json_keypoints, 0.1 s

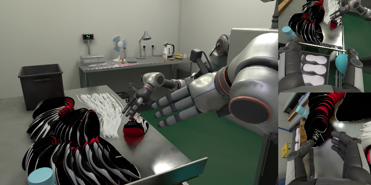R 582 -253 190, 70 42 -58, 10 -86 -51, 48, tips 0 -39 145, 23 27 147, 0 27 147, -23 27 147. L 517 223 410, 21 -77 -60, -95 -31 6, 126, tips 0 76 145, 23 -74 147, 0 -74 147, -23 -74 147. Base. Camera 725 672 611, -19 -93 -32, -98 21 -1
{"right": {"points": [498.5, -304.1, 260.1, 578.8, -224.4, 207.5, 585.4, -282.3, 173.3], "thumb": [0.0, -38.7, 145.4], "index": [23.0, 26.6, 146.6], "middle": [0.0, 26.6, 146.6], "ring": [-23.0, 26.6, 146.6]}, "left": {"points": [491.4, 315.4, 482.0, 447.9, 199.9, 414.9, 586.5, 245.2, 406.1], "thumb": [0.0, 75.8, 144.9], "index": [23.0, -74.1, 146.5], "middle": [0.0, -74.1, 146.5], "ring": [-23.0, -74.1, 146.5]}, "base": [0.0, 0.0, 0.000]}

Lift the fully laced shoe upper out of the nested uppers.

{"right": {"points": [525.8, -288.4, 223.3, 607.0, -213.5, 168.9, 611.8, -259.6, 140.0], "thumb": [0.0, -26.7, 144.4], "index": [23.0, 24.0, 146.6], "middle": [0.0, 24.0, 146.6], "ring": [-23.0, 24.0, 146.6]}, "left": {"points": [491.3, 315.6, 481.9, 447.8, 200.0, 415.0, 586.4, 245.3, 406.1]}, "base": [0.0, -0.1, 0.000]}
